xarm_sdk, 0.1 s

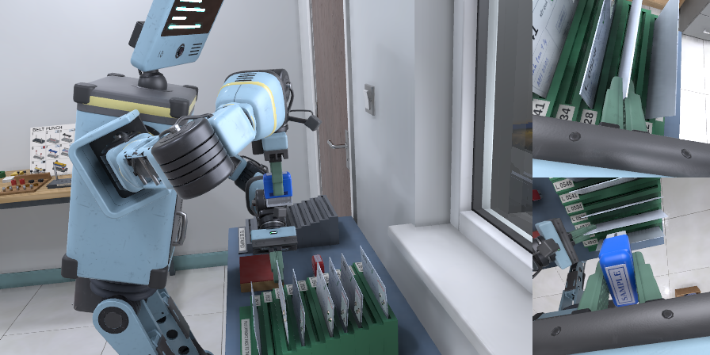R 322 -270 370, 0 2 -100, -1 -100 -2, 26. L 312 -179 116, 0 -74 -67, -100 0 0, 0. Base. Camera 260 -1280 681, 4 96 -27, 99 -6 -8
right.set_servo_cartesian([322.2, -269.8, 369.5, -178.9, -0.2, -0.4])
right.set_gripper_position(202)
left.set_servo_cartesian([312.4, -178.8, 115.9, 179.9, -47.9, -89.9])
left.set_gripper_position(2)
base.move(0.0, 0.0, 0.0)

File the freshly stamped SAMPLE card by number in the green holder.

right.set_servo_cartesian([322.2, -269.8, 369.6, -178.9, -0.2, -0.4])
right.set_gripper_position(1)
left.set_servo_cartesian([312.6, -177.6, 107.2, 179.9, -48.0, -89.9])
